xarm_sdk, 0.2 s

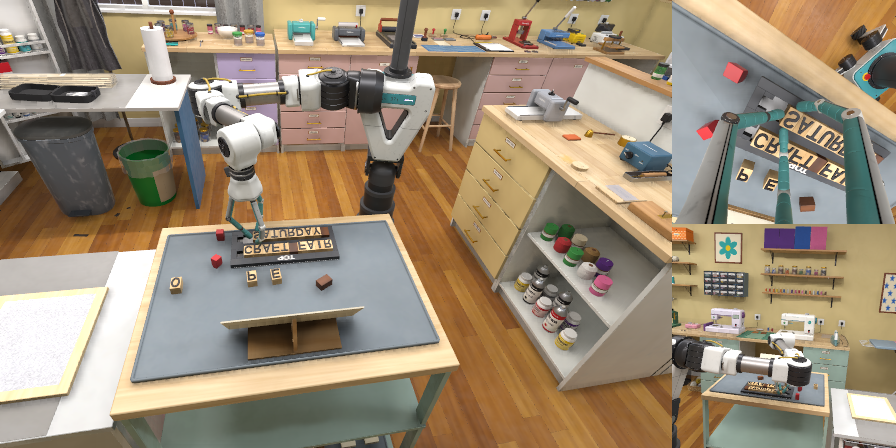R 465 -383 35, -5 2 -100, -27 96 3, 29, tips 0 -6 199, 25 14 199, -24 13 199. Base. Camera 1223 -127 721, -78 -2 -63, -8 99 6
arm.set_servo_cartesian([464.6, -382.6, 34.6, 178.3, -2.2, -164.4])
arm.set_gripper_position(139)
arm.move_thumb(0.0, -6.0, 199.0)
arm.move_index(25.2, 13.9, 199.5)
arm.move_middle(-23.9, 13.2, 199.4)
base.move(0.0, 0.0, 0.0)

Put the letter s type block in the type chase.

arm.set_servo_cartesian([464.6, -383.4, 44.1, 178.3, -2.3, -164.4])
arm.set_gripper_position(236)
arm.move_thumb(0.0, -25.0, 199.0)
arm.move_index(34.2, 19.9, 199.5)
arm.move_middle(-32.9, 19.2, 199.4)
base.move(0.1, -0.1, 0.0)
